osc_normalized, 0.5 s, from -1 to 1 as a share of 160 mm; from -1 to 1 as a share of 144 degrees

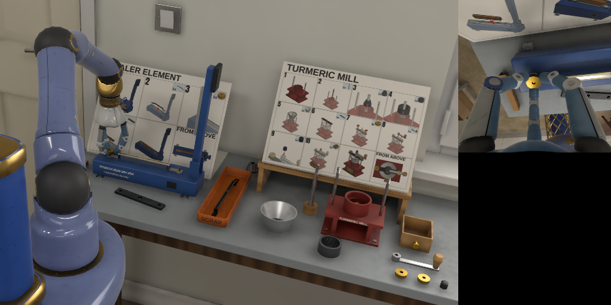R 572 178 75, 1 1 -100, -57 -82 -1, 22, tips 0 -20 146, 14 9 146, -18 9 147. Base. Camera -833 -613 947, 84 25 -47, 33 -94 9

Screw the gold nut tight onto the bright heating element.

[-0.003, -0.001, 0.057, -0.004, 0.000, 0.314, 0.62, 0.000, -0.026, 0.007, 0.032, 0.012, 0.006, -0.023, 0.015, 0.006, 0.000, 0.000, 0.000]
